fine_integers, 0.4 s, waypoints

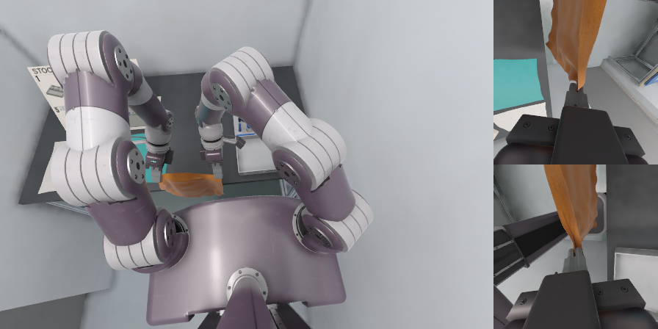R 285 67 173, -46 0 -89, 89 0 -46, 2. L 288 276 189, -44 31 -84, -89 1 46, 2. Base. Head -6 66. Camera 2 -4 876, 40 -4 -91, -10 -100 0
28499,6732,17289,-19481,-19540,4748,212,28806,27553,18871,19668,-21451,-8315,178,0,0,0,-990,11510

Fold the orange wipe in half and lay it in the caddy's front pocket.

28492,6738,16318,-19476,-19533,4758,133,28805,27555,17840,19660,-21447,-8322,0,-10,-11,0,-986,11505
